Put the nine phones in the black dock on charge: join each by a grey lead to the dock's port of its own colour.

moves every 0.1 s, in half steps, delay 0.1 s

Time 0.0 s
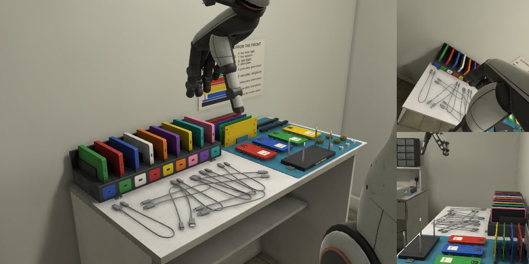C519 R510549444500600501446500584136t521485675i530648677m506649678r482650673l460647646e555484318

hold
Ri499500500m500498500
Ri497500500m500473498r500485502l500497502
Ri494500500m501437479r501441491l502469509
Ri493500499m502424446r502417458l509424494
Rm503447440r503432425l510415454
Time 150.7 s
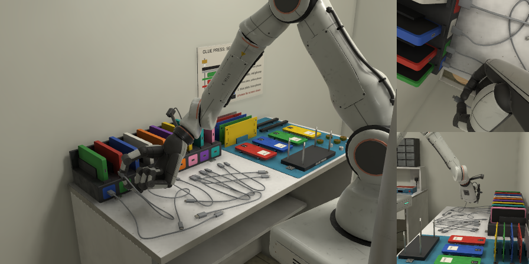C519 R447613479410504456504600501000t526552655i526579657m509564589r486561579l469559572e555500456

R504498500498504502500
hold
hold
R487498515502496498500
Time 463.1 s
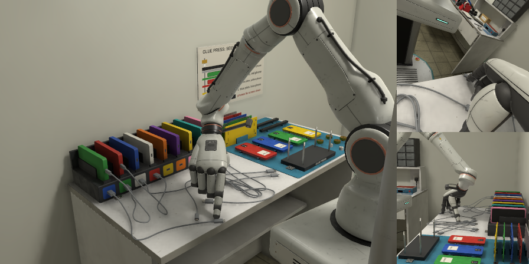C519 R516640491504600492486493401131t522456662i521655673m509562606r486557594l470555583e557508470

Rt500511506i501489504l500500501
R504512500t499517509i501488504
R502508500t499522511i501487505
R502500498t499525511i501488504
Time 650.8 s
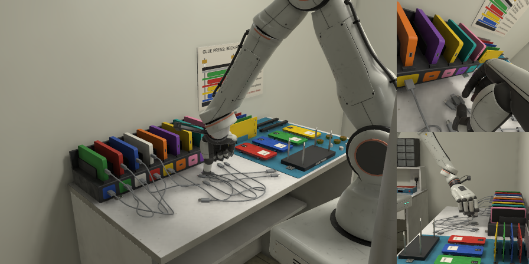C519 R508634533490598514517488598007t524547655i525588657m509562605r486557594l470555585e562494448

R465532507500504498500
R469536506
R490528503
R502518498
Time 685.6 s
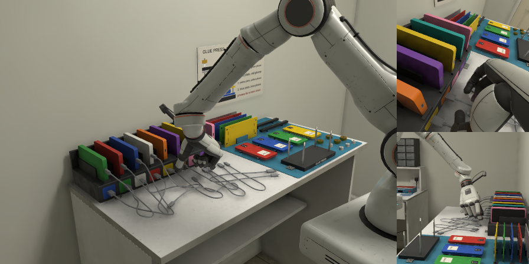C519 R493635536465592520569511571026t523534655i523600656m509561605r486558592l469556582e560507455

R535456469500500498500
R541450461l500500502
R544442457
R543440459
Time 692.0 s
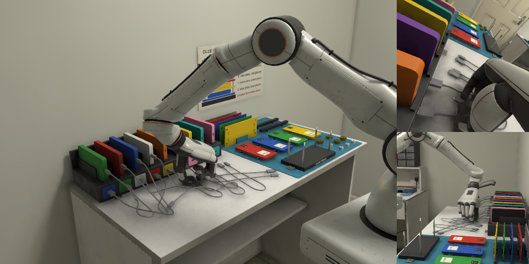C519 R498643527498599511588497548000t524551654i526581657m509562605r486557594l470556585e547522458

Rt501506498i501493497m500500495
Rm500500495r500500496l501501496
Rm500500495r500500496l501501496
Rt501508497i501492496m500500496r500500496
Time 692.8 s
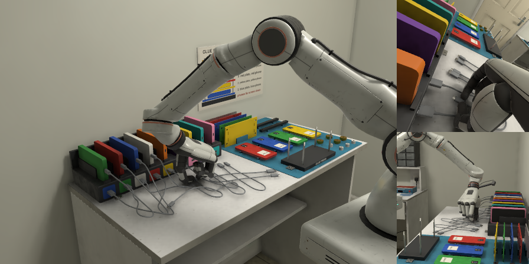C519 R498642527498599511587496549000t524552654i526579656m509562594r486558584l470558576e547522458

R516482469500492500500
R517488459500492500500m500501497r500502498l500501498
R520494455500492500500
R515498467500494500500
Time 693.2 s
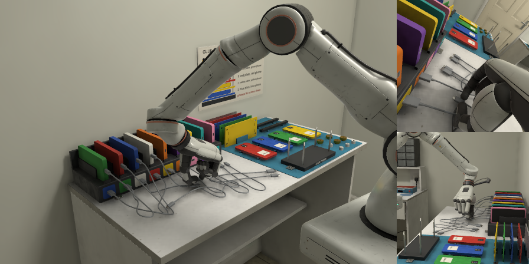C519 R501640520498599511584496554000t524552654i526579656m509563590r486559581l469559573e550516454

R503500490m500501500r499502499
R495502508
R495504514
R495502510
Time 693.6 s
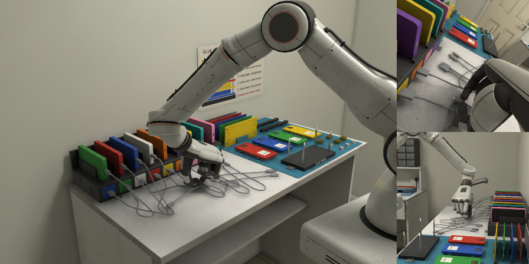C519 R501641518498599511583495555000t524552654i526579656m509564589r485561580l469559572e550514452

hold
R502498500
hold
hold
R502500500
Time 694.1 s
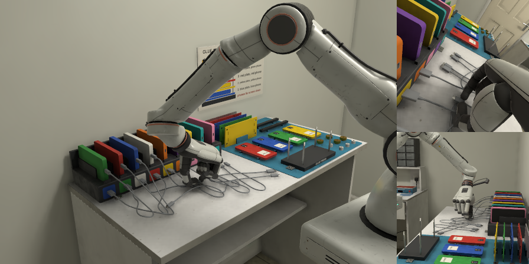C519 R501641519498599511583496555000t524552654i526579656m509564589r485561580l469559572e550515453

R502502500
R502504500
R502502500500498500500
R502502498
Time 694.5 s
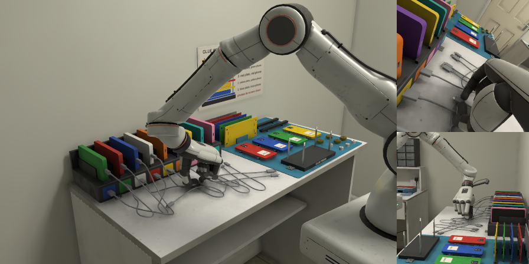C519 R501642519498599511583496555000t524552654i526579656m509564589r485561580l469559572e550516453

hold
hold
R504498500
hold
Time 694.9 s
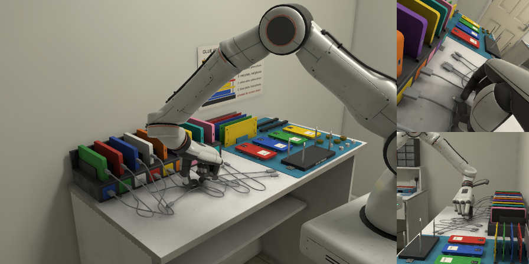C519 R501642519498599511583495556000t525552654i526579656m509564589r485561580l469559572e549516453

Rt501509496i501491496m500500501r500500501l500500501
R502498498504500502500t500504498i500497498m500499507r500498505l502497503
R502500498508500505500t500499500i500503500m500500509r501495508l501499506
R504502498509500507500t500497500i499506500m500499513r500498506l501498507
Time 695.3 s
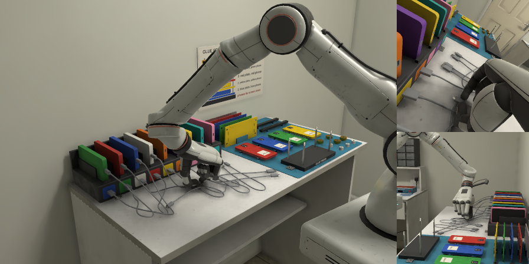C519 R501642519497599513583495556000t524552654i526580657m509563594r486559583l469557575e550515453

R504502498509500507500t500496500i499505500r500499504
R504502498511500509500t500496501i499503500m500498506r500500503
R502504498511500509500m500500503r500500503l500500502
R502504498509500507500i500499500r500500503l500500502
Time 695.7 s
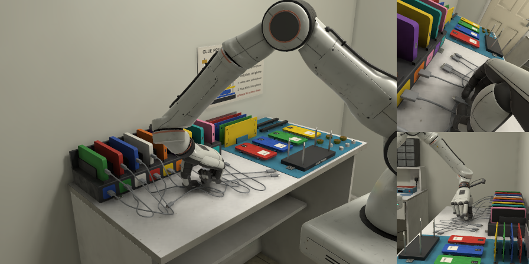C519 R501643520491597520583496555004t524549654i525586657m509561605r486557589l470556581e551513451

R502502498506500502500t500498501i500499500r500500503l500500502
Rr500500503l501500502
hold
Rl501499501
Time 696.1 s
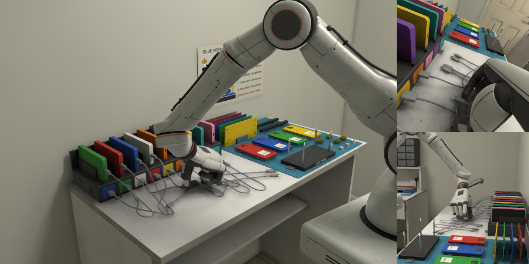C519 R501643520489596524583496555004t524549654i525585657m509562606r486557593l470556584e551513450

Rt500498502l500499501
R502500502t500504501i501495500
R500502502
R500502504t500504500i501495500
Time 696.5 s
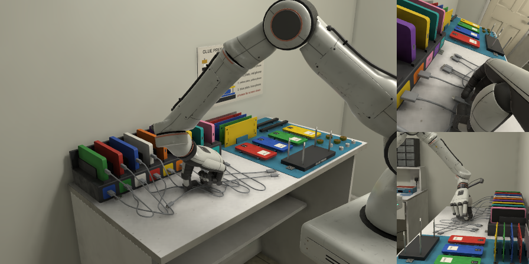C519 R500643520489597524583496555001t524550655i526583657m509562606r486557594l470555585e551513450

R502502502t500499500i500499499
R504504502t501502499i500496498m500500498r500500498l501500499
Rt501505498i500494497m500499495r500500496l501501496
Ri501494497r500500496
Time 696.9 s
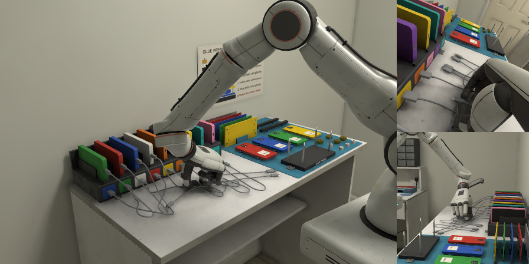C519 R500643520489597524583496555000t524551654i526581657m509562605r486557593l470555584e551513450

Rm500500495r500500496l501501496
Rm500500495r500500496l501501496
Rr500500496
Rm500500496r500501496l500501497
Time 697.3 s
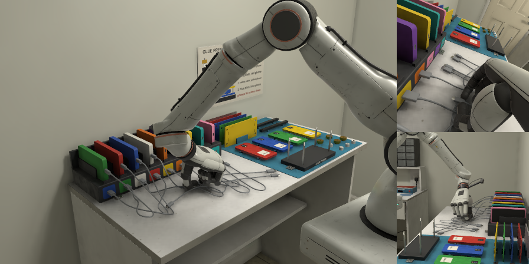C519 R500643520489597524583496555000t524551654i526580656m509561598r486557587l470557578e551513450

R504500500t501506498i501494498m500500496r500501496l500501497
R504498500m500500496r500501496l500501497
R502492502m500500496r499501496l500501497
R502486502t501507498i501494497m500501497
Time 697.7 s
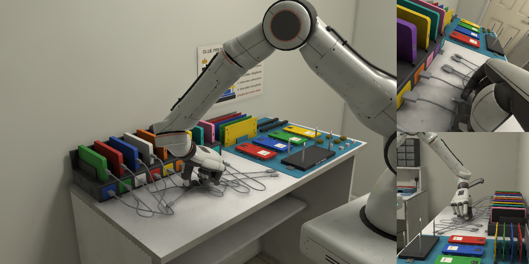C519 R500643520489597524583496555000t524551654i526580657m510561593r486558582l470558574e551513450

R502482500498498504500t501505499i501496498m500501497r499502498l500501498
R504476502491498513500t501503499i500497499m500502499l500501500
R504470502484500521500m500501501r500501501l500500501
R504468500480498526500t501504498i501496498l501499502
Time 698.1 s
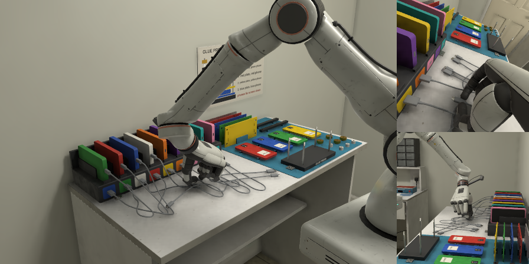C519 R500639520483597520583503556000t524551655i526580657m510563590r486560580l469560573e554510450

R500466498480498530500i501496498m500500502r500500502
R498466498480498530500t501505498
R496466498480496530500i501495497m500500499r500501499l500500499
R496466498480496530500t501506498i501494497r500501498
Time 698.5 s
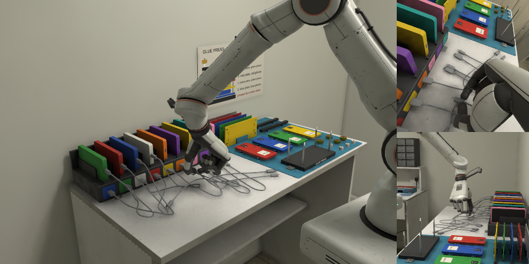C519 R498632519462592505579529555000t524551654i526580657m510563592r486560582l469559575e565501450

R498466496478498530500t501507498m500500498l500501498
R496466496478498530500t501507497i501493497r500501498
R494468498478498530500t501507497m500501499
R494468498478498530500
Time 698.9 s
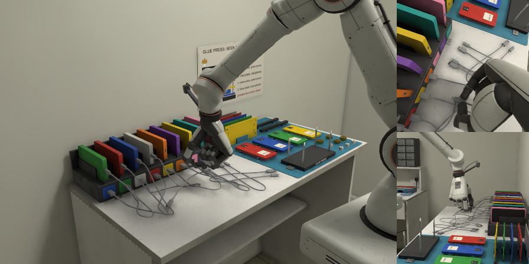C519 R496625518443582491569553549000t524552655i526580657m510563590r486561580l469559572e576495450

R494472500478500528500
R492474499476500528500
R492478499474500528500
R494480500474498528500
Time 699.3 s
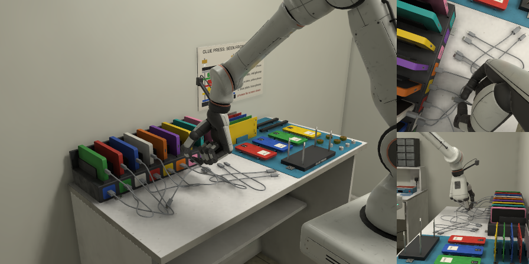C519 R493619517427565479556574538000t524552655i526580657m510564589r486561579l469560572e581493452

R494484500474498528500
R494488500474500528500
R494492500474500528500
R496494502474498528500
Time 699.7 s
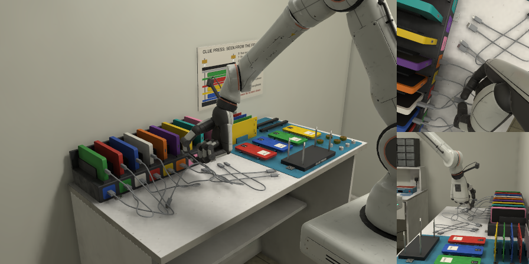C519 R490615517416545469539589523000t524552655i526580657m510564589r486561579l469560572e583495457

R496496502478498526500
R498498502482500521500
R500498500489500513500
R502500500495500508500t501506497i501494497
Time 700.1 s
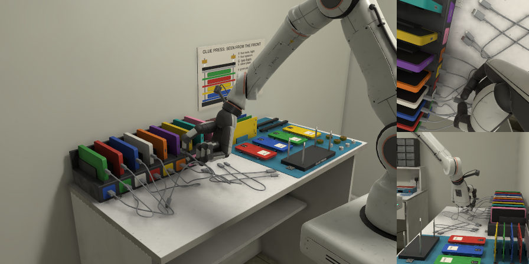C519 R489613517411526463524597509000t524552655i526580657m510564589r486561579l469560572e583499465

R502498498t501504498i500496498
Rt501503499i500497499m500499502r499500501l501499501
Rm500499503r499499502l501499502
Rr500499503
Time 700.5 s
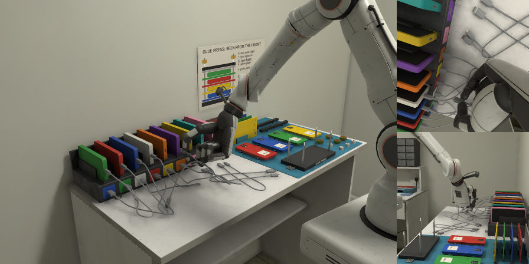C519 R489613517410523463522597508000t524551655i526580657m510564590r486561580l469559573e584499466

Rm500500502l501499502
R500500498
hold
hold
R502498498
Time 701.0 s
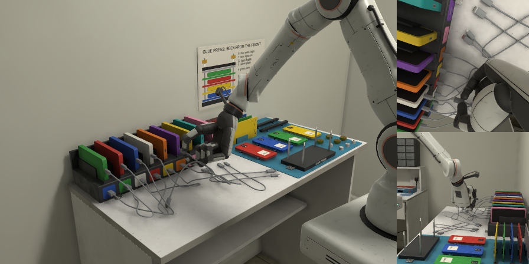C519 R489613517410523463522597508000t524551655i526580657m510563593r486560583l469558575e583499466

hold
R500498500
R491500511498500500500
R480502524496498500500i501496498
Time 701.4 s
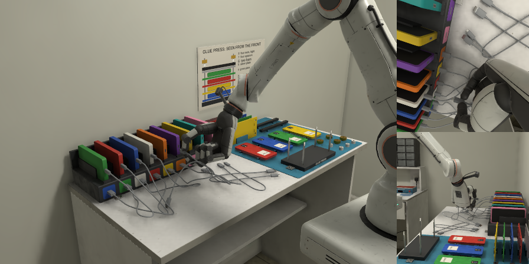C519 R488613517410523463522597508000t524551655i526580657m510563593r486560583l469558575e583499466

R473508534494496500500
R473514538492498501500t501505498i501495497m500500499r500500499l500501499
R475520534492498501500t501506498i501494497m500500498r500501498
R480520528496498502500t501507497m500500497r499501497l500501498
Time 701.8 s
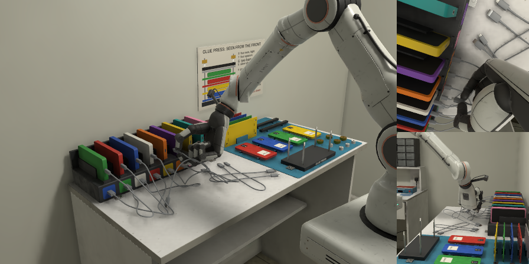C519 R482616524411522460522597503000t524551655i526580657m510563592r486560582l469558575e579506473

R484514519498500502500i501493497
R491508511t501508497i501492496m500501499
Rt501507497i501493496m500501499r500501499l500500499
Rt501505498i501496498
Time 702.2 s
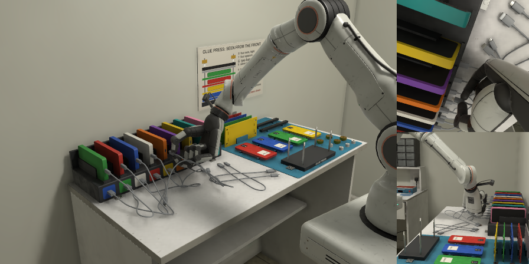C519 R479619528411520459522598501000t524552655i526580657m510564590r485561580l469559573e576513478

R502498500t501504498m500500501l501500500
Rm500499502r500499501l501500501
Rt501504499r500499502l501499502
Rm500499502
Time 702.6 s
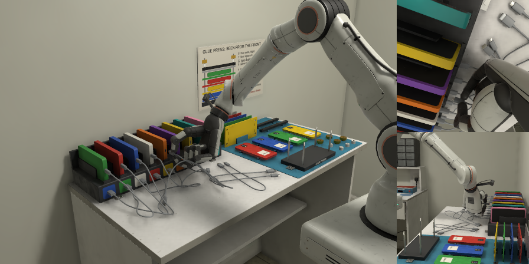C519 R479619528411520459521598502000t524552655i526580657m510564591r486561580l469559573e576513478

R496498504502500498500t502506498i501494497m499500500r500501500l501500500
R491498507504502494500m500501499r500501498
R489496507m500501498l500501499
R494496506502502496500t501506497l500501499
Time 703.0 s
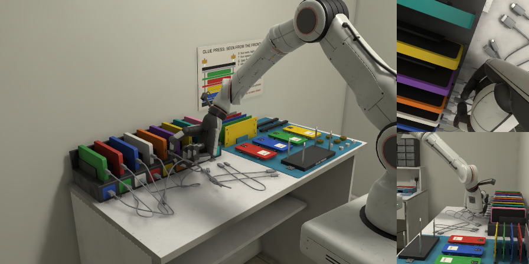C519 R478619530411523460524597503000t524552655i526580657m509564591r486561581l469559573e575513478

R498498504m500500499
R500498502
hold
hold
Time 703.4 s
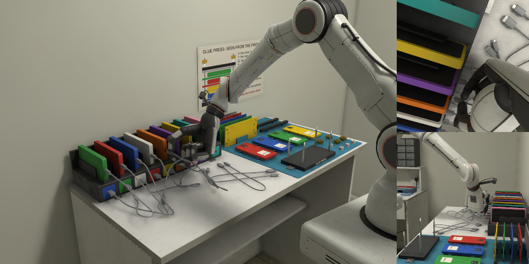C519 R477619530411524461525597504000t524552655i526580657m509564590r486561580l468559573e574513478

hold
hold
hold
R502496500
hold
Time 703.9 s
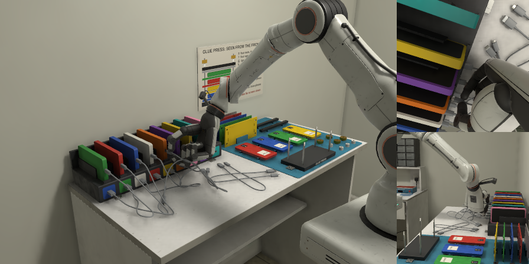C519 R477619530411524461525597504000t524552655i526580657m509564589r486561580l468559573e574513478

hold
hold
R502500500500498500500
R500500502500496502500
R498500504
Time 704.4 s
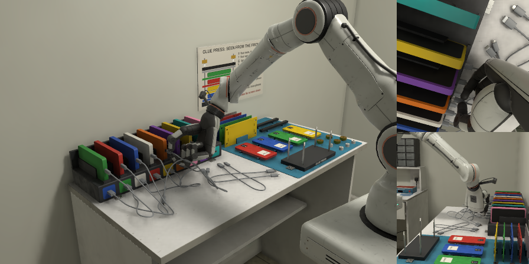C519 R477619531411524460525597504000t524552655i526580657m509564589r486561580l468559573e574513478

hold
R500498502
R498498502
R498498504
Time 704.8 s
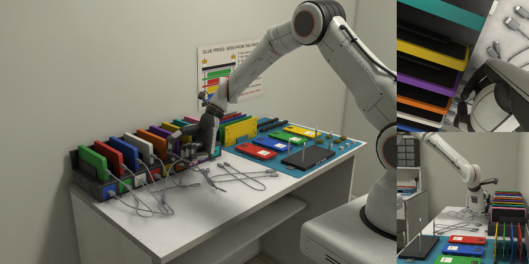C519 R476620531412524459524597504000t524552655i526580657m509564589r486561580l468559573e574514479

R498498504
hold
Rt501507497i501493496
Rt502508497i501491496
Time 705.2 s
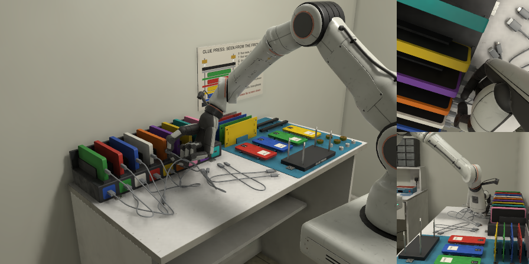C519 R476620532412524459524597504000t523552654i526580657m509564589r486561580l468559573e574515480

Rt502509496i502490495
Rt503512495i503488494
R500496502t504519491i504482490
R498496504t504520490i503480489
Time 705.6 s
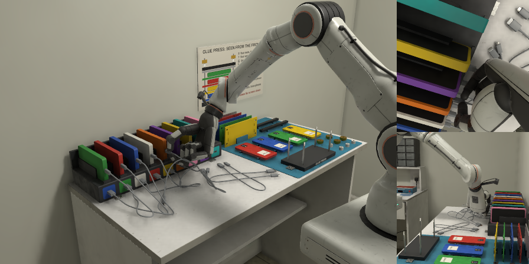C519 R476620532412524459524597504000t523552654i526580657m509564589r486561580l468559573e574515480

R496498504
R496498504t505520490i504481489
R494496506
R493496507
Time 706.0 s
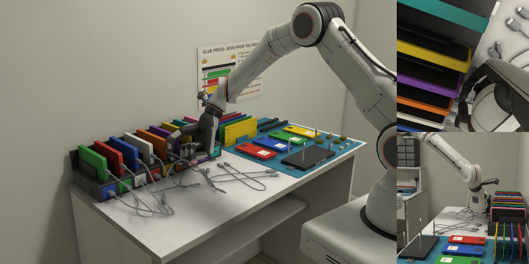C519 R476620532412524459524597504000t522553654i528579656m509564589r486561580l468559573e573516480

hold
hold
hold
R494496504498506500500
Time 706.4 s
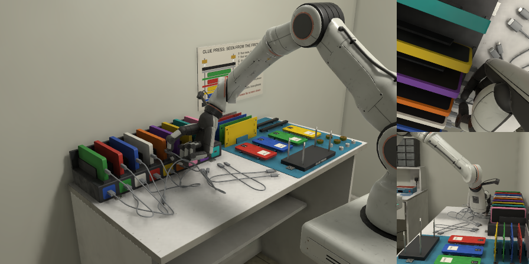C519 R475620533412524459524597504000t521553654i526579656m509564589r486561580l468559573e573516480

R494496504498510500500
R492496501500510498500
R492496503500508498500
hold
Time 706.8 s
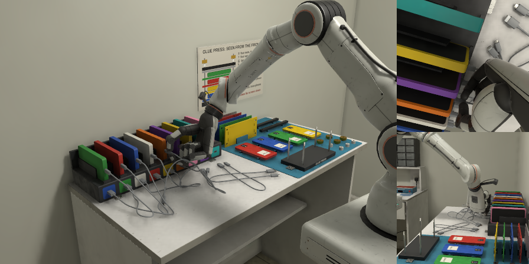C519 R475620533410524464525597501000t521553654i526579656m509564589r486561580l468559573e574514479

hold
R492496505500500500500t508520490
hold
hold
R494498506498498504500t506520490
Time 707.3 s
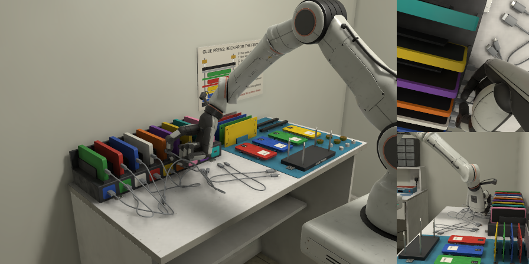C519 R475619533409524466526597500000t521553654i526579656m509564589r486561580l468559573e574514478

R494498506495500508500
R493498507493500509500
R494498506491500509500
R494498506491502509500
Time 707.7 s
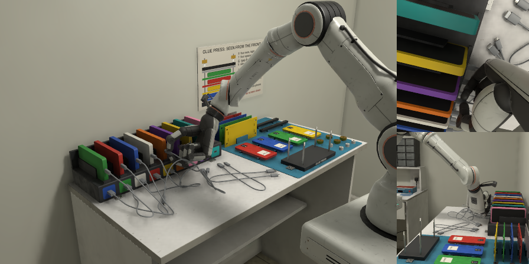C519 R475619533408518466521598496000t519553654i526579656m509564589r486561580l468559573e574515480

R492496503493502509500
R492496503495500510500
R494496504495500508500
hold
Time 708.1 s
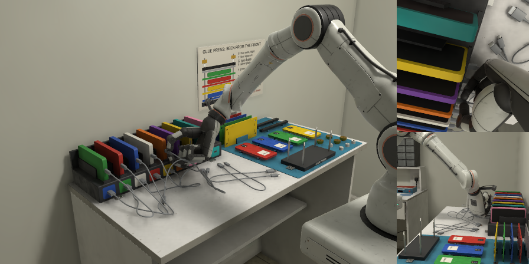C519 R474619533406511466515598490000t520553654i526579656m509564589r486561580l468559573e574517482

hold
hold
hold
R496496504
R494496506
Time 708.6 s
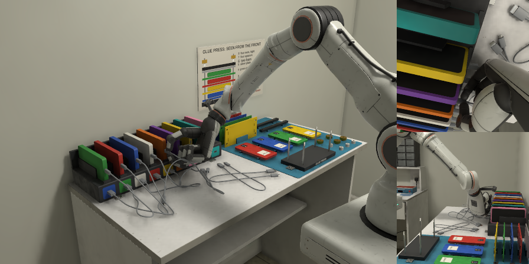C519 R474619533406510466514598490000t520553654i526579656m509564589r486561580l468559573e574518483

R494496506
R494496506
hold
hold
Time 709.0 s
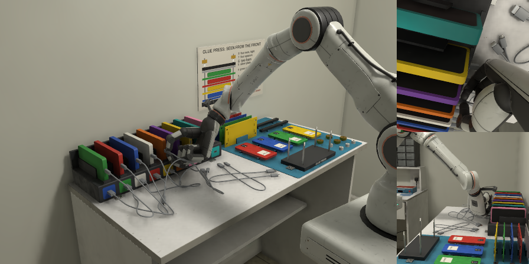C519 R474619534406510466514598489000t519553654i526579656m509564589r486561580l468559573e574518483

R498496500t507515493i503486492
R502496496t502505498i501495498
R502496496t499500500i499500500
Rt499499500i499501500
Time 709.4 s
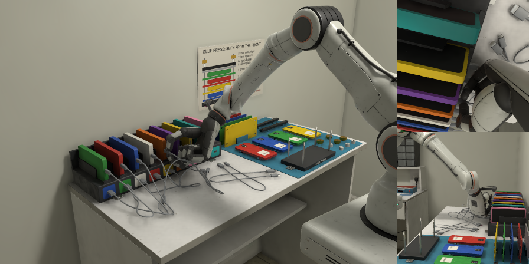C519 R474619533406510467514599490000t520553654i526580657m509564589r486561580l468559573e574518483

R502496498502498496500t500498499i500501499
R504496498507498492500t500498499i500501499
R508496499513500487500t501495500i499505499m500499502r500499502l500499502
R514496501515500483500t503495501i499506500m500499508r500500505l500500504
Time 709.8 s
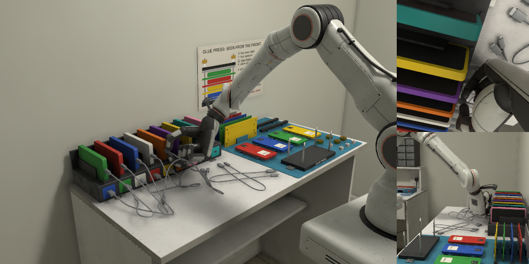C519 R474619533407514466518598493002t519550654i526582656m509564589r486561580l468559573e574517482

R520492506515500483500t504497501m500497510r500497508l501499505
R525488508513500485500m500499510r500499504l502497508
R533478511511500487500t502500500i500499500m500500503r500496506
R537472511511500487500i500499500m499500503r500497505l501498504
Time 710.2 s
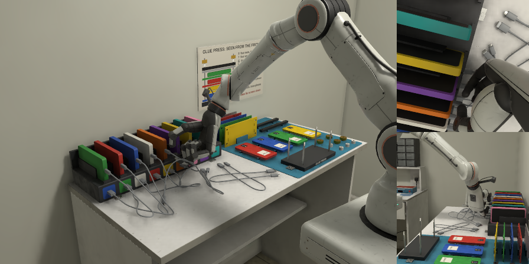C519 R479618535409528469529596504007t523546655i525588656m509561601r486559587l469556580e575511477

R536472507513496485500m499500503l500500503
R528474500515492483500r500500503l500500502
R527478492516490477500m500501503r500501502
R529484488518490473500
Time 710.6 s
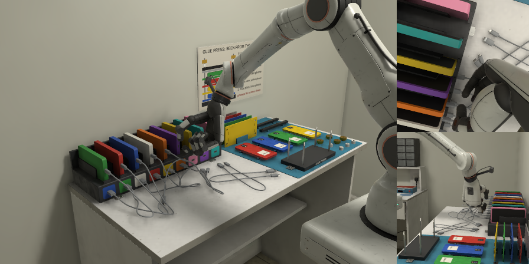C519 R486613536415542469539591515007t524546654i525588657m509561603r486556593l469556584e579506472

R531492488520488472500
R531502490520488472500
R531510494520490472500
R531516494518490471500
